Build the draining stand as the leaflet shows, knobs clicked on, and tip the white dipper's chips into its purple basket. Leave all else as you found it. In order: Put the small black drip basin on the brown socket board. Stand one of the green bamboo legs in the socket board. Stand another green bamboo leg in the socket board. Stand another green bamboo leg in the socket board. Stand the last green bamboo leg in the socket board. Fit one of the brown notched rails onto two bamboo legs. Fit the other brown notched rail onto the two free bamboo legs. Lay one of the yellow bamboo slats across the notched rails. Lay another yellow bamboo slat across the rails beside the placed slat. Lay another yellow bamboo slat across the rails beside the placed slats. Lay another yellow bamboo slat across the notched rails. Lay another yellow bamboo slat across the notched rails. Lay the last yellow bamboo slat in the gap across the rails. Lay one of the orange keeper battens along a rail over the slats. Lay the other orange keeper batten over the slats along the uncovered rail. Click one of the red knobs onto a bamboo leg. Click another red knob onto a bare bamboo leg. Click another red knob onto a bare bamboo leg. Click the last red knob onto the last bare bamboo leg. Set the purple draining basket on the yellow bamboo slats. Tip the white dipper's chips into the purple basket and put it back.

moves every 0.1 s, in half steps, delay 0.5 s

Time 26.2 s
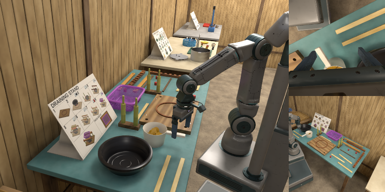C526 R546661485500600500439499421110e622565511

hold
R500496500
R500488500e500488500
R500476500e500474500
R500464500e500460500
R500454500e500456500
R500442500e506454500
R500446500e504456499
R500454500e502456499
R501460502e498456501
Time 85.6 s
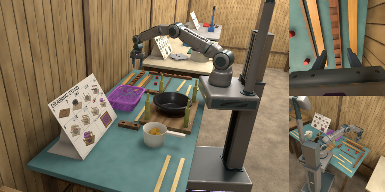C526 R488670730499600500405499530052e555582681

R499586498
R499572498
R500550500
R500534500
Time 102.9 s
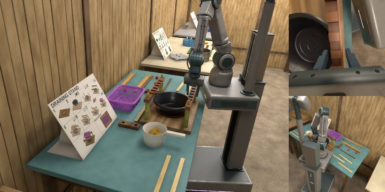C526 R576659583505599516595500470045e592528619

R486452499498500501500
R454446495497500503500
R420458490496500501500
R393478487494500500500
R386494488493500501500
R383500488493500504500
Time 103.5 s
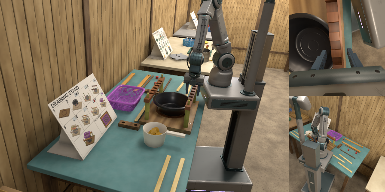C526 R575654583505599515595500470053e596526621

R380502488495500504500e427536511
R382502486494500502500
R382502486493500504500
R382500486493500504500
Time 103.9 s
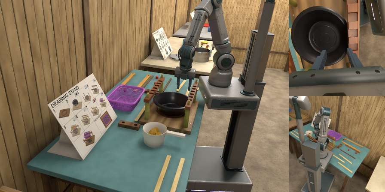C526 R556649580505599511595499470053e590528624

R383500485493500504500
R383502485494500502500
R385504486493500504500
R390518487
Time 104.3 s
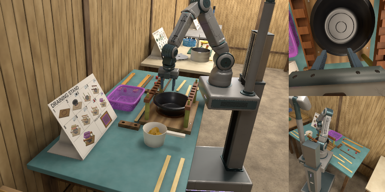C526 R532649578503600507595499470053e575536626

R403534489494500502500
R434544491
R465544496497498503500
R489526499
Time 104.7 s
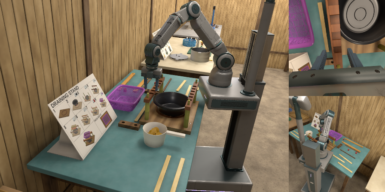C526 R508649575502600502595499470053e562547626

R499510498
hold
hold
hold
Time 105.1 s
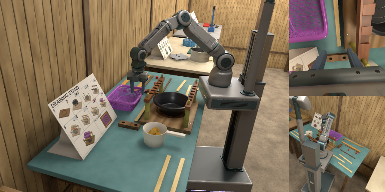C526 R493657573501600499595499470053e552558624

hold
R500522500
R500548500e483524499
R500578500e473538497
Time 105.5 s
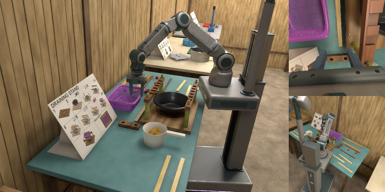C526 R493658573500600499596500471053e552559624

R500592500e469546492
R502602499e470552487
R500602500e471554485
R500592500e474552485
R500578500e480546489
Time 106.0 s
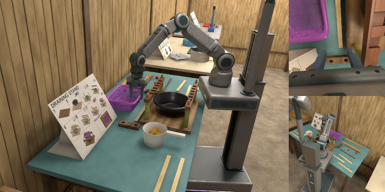C526 R493667573500600499596500470053e549563624

R500556500
R500536500
R500516500
hold
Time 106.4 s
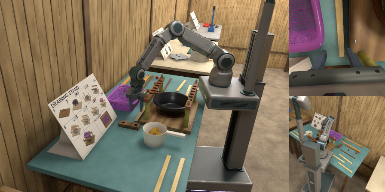C526 R493687573500600499596499470053e543574621

hold
hold
hold
R500498500500502500460
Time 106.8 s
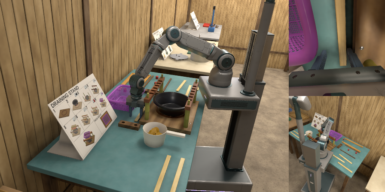C526 R493696573500600499595499470053e541579619

R500498500500502500460
R500500500500500500460
R500500500500500500490
R500498500500500500491
R500480500500500500491
R500458500
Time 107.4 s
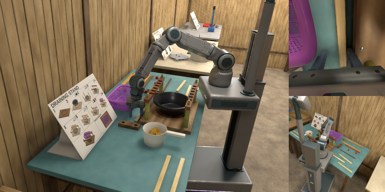C526 R493696573500600499595500470027e541579619

R500440500
R502434499
R500432500
R501428502
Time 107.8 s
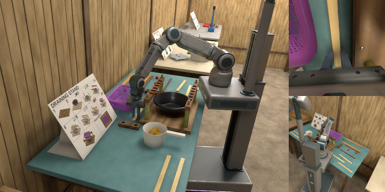C526 R493694573500600499595500470019e541578620

R500416500
R500402500
R500388500
R504378502500504500500
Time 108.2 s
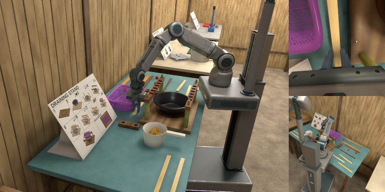C526 R493682572500600499595500470019e545570621

R514384501500522500500e543444510
R527402500500540500500e546446505
R535438501502554499500e543454497
R538466498502560499500
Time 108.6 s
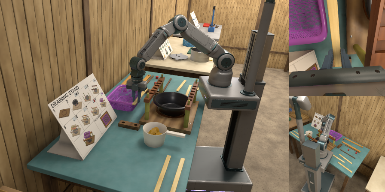C526 R493662573500600499595500470019e551560624

R540486497500562500500
R540494497500562500500
R541496501500562500500
R540498500500562500500
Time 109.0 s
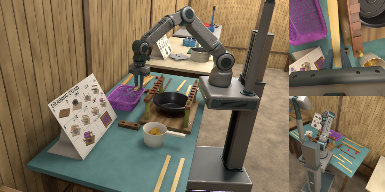C526 R497642573499600499585500448019e560549625

R541496499500562500500
R541496499499562498500
R540496500499562498500
R540498500500562500500
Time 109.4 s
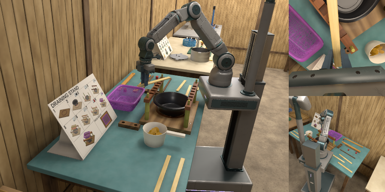C526 R506641572500600499555500416019e567543622

R538496498500560500500
R537496497500554500500
R528498499500542500500
R518498500500528500500
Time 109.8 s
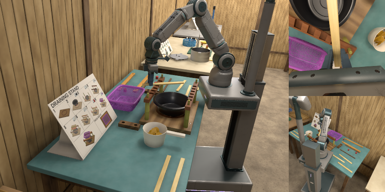C526 R514640572500600499514499401019e575538619

R508500501499514498500
hold
hold
hold
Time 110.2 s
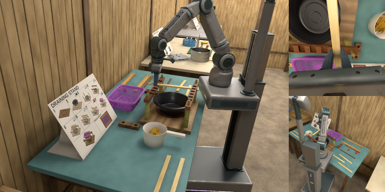C526 R521640572499600499476499403019e581534617

R498522501511500498500
R498546501522500494500
R497562500526500490500
R500558500526500490500
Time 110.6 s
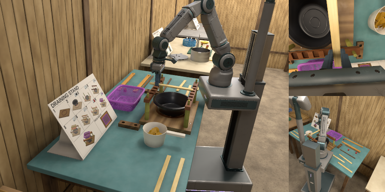C526 R522640572500600498470499405019e582533617

R501542502517500496500
R500528500
R500518500
R500512497497500500500
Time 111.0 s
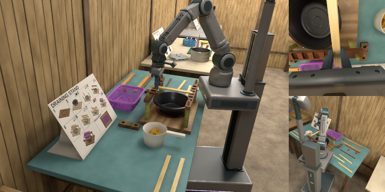C526 R522647572504599510470511405019e576538611

R500510497487500503500
R500508500477500507500
R500508503471500509500
R501508502475500508500
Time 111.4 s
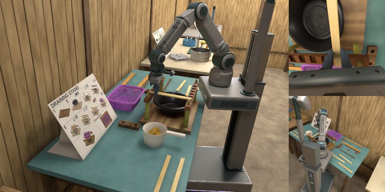C526 R522654572506598518470519406019e572543607

R500506500486500505500
hold
R500502500
hold
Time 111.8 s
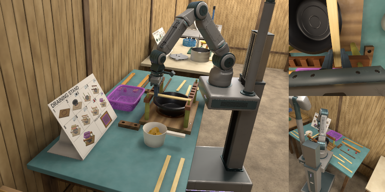C526 R522656572502600505470505405019e573540611

R500502500500500500513
hold
hold
hold
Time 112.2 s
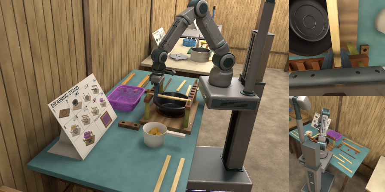C526 R522657572499600498470498405019e573539614

hold
hold
R502480493500496500506
R504460480497492500500e514488509
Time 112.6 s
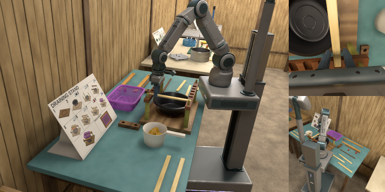C526 R522657572499600498470498405032e573539614

R509456444494480502500e511492501
R515472407493466504500
R520498379493456504500
R523516371492454507500
R523526374491454508500
R523530374491454508500
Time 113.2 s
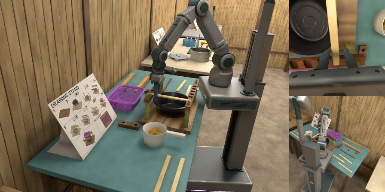C526 R523652569499600497473497404038e575538615

R521532372491452508500
R521532372492452509500
R523530374491454511500
R523530374492456512500e483558435
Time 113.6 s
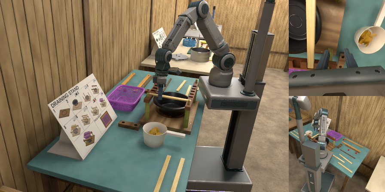C526 R527652545497600491504491400038e572543605

R523530374492454512500
R521532372492454512500
R523530374493454514500
R523530374493456514500
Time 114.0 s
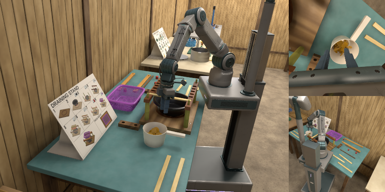C526 R531658519496599485537487408038e567553592

R521530375493456517500
R518532375493456517500
R520530379493456517500
R519526388495460515500
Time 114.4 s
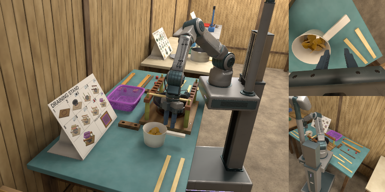C526 R536664493494597478565487425038e565567578

R514520413495470512500
R508512442497480508500
R502504472
hold
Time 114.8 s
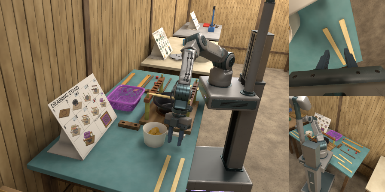C526 R540671468491595471586493450038e569585562

R500498500498500501500
hold
hold
R498500501
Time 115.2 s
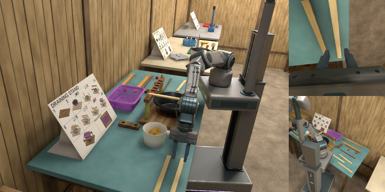C526 R543675452490594467595498467038e575599553

hold
R498500501
R498500501
hold
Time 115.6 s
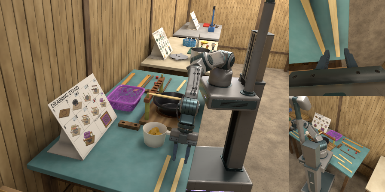C526 R543675451490594467595499468038e575599553

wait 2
R500516500
R500534500
R500560500
R500570500
R501568502
R500554500
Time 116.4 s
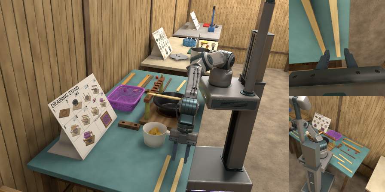C526 R543675452490594467595499468038e575599553

R500538500
R501526502
R500512500
hold
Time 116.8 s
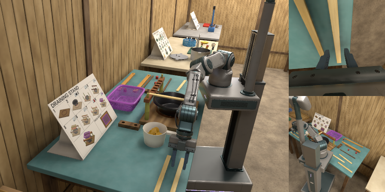C526 R543687452490594467595499468038e575608551

R500500500
hold
R500500503500500500462
R498498501
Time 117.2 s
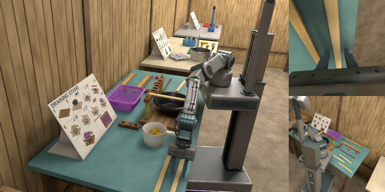C526 R543694452490594467595499468038e576612551

R500498500
hold
R501496502
R500478506
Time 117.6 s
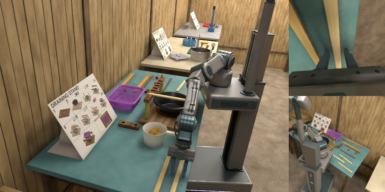C526 R543695452490594467595499468036e576612551

R499452511500504500500
R499422530500512500500e478408530
R499402551500518500500
R499394572500526500500
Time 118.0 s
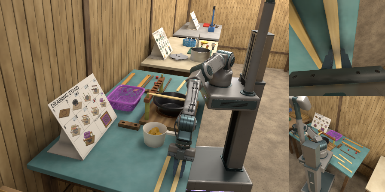C526 R543695452490594467595499468019e576612551

R500400588502530499500
R500414601502536499500
R498428613502540499500
R499436620500544500500
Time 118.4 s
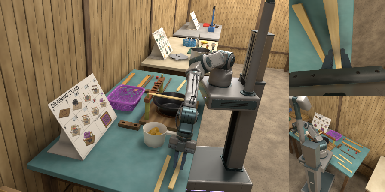C526 R543681457487594467592499461019e572594556

R502440623500544500500
R502442623502544499500
R500444625502544499500
R499444623503544500500
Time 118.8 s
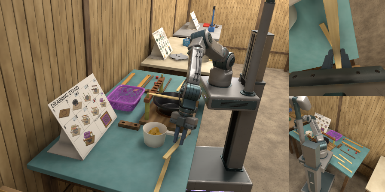C526 R543663477480594471580499440019e574566569

R500444625503544500500e548432570
R501450626502546499500
R500458630500548500500
R501474632500548500500
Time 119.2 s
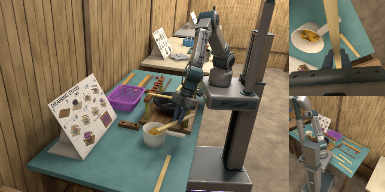C526 R543651502473594478558498419019e584546582

R502486633502548499500
R502494636502550499500
R502496636502550499500
R504496632500546500500
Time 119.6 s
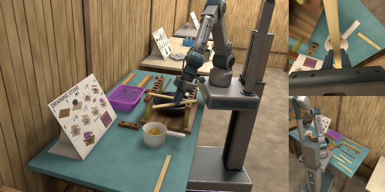C526 R543641528467594489530499405019e595533597

R503496622500542500500
R502498594502534499500
R501498562503524500500
R499500530503512500500
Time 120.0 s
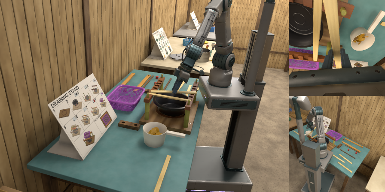C526 R544639555466594500496499400019e604526608

hold
hold
hold
hold
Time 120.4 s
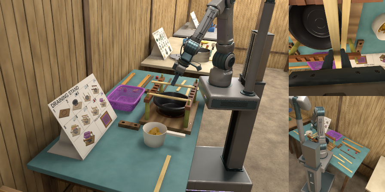C526 R544639575467594509472499404019e610524615

hold
hold
R502498499
hold
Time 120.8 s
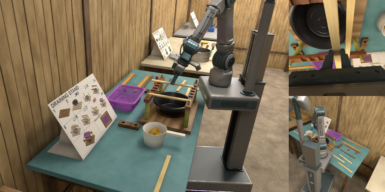C526 R544639576467594510470500405019e610523615

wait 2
R500524500510500496500
R501550502520500493500
R500564500528500489500
R500560500526500490500
R501544502517500496500
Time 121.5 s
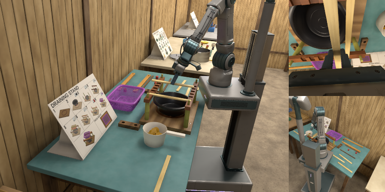C526 R544638576467594510470500405019e610523615

R500530500
R499516498
R499512498497500500500
R499510498487500503500
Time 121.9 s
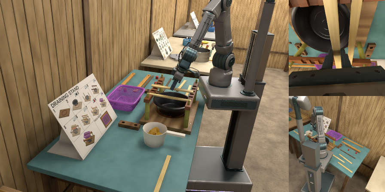C526 R544650576473593525471517406019e599529604

R501510502475500508500
R503508503471500509500
R501508502475500508500
R500506500486500505500
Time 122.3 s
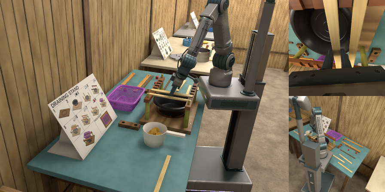C526 R544654576473592528471520406019e596531600

R500502500
hold
hold
R500502500500500500513
